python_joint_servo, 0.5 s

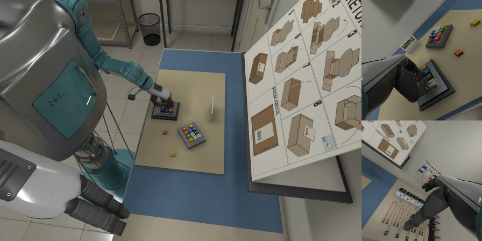R joints 126 54 -80 97 -92 97 -137, 472 -287 529, 0 0 -100, 100 0 0, 96, tips 15 -12 123, 21 106 124, 4 106 125. L joints -15 16 -14 131 -11 -79 36, 336 235 38, 0 0 -100, -96 -27 0, 0, tips 17 -36 105, 19 -55 107, 7 -44 67. Torso joints 404. Base. Camera 628 -307 818, -20 52 -83, 95 32 -3
right.servo_j([2.195, 0.945, -1.392, 1.694, -1.605, 1.688, -2.399])
right.gripper.move(0.096)
right.move_thumb(0.015, -0.012, 0.123)
right.move_index(0.021, 0.106, 0.124)
right.move_middle(0.004, 0.106, 0.125)
left.servo_j([-0.259, 0.286, -0.239, 2.295, -0.185, -1.379, 0.629])
left.gripper.move(0.000)
left.move_thumb(0.017, -0.036, 0.105)
left.move_index(0.019, -0.055, 0.107)
left.move_middle(0.007, -0.044, 0.067)
torso.move(0.404)
base.move(0.000, 0.000, 0.000)

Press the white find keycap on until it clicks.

left.servo_j([-0.254, 0.289, -0.232, 2.317, -0.175, -1.403, 0.620])
left.gripper.move(0.004)
left.move_thumb(0.017, -0.034, 0.106)
left.move_index(0.018, -0.061, 0.108)
left.move_middle(0.007, -0.044, 0.071)
